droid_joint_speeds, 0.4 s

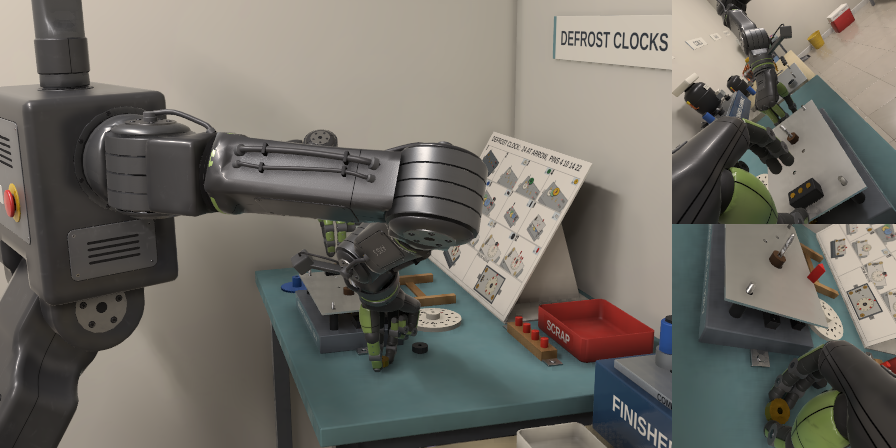R joints 88 56 -120 124 -146 39 -120, 405 -151 15, 0 1 -100, 81 59 1, 17, tips 15 29 124, 24 61 125, 6 61 125, -10 43 56, -22 42 51. L joints 58 25 -41 61 104 -99 -83, 504 116 109, -12 -30 -95, 37 87 -32, 43, tips 15 -18 124, 23 -75 126, 6 -75 125, -10 -40 66, -22 -39 59. Torso joints 439. Base. Camera -305 -1091 514, 54 80 -24, 82 -57 -3

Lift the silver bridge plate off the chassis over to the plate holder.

[0.00, 0.00, 0.00, 0.00, 0.00, 0.00, 0.00, 0.98, 0.000, 0.000, 0.000, 0.000, 0.000, 0.000, 0.000, 0.000, 0.000, 0.000, 0.000, 0.000, 0.000, 0.000, 0.000, -0.09, -0.03, -0.02, -0.08, -0.08, 0.07, -0.13, 0.56, 0.000, 0.000, 0.000, 0.000, 0.000, 0.000, 0.000, 0.000, 0.000, 0.000, 0.000, 0.000, 0.000, 0.000, 0.000, 0.000, 0.000, 0.000, 0.000]
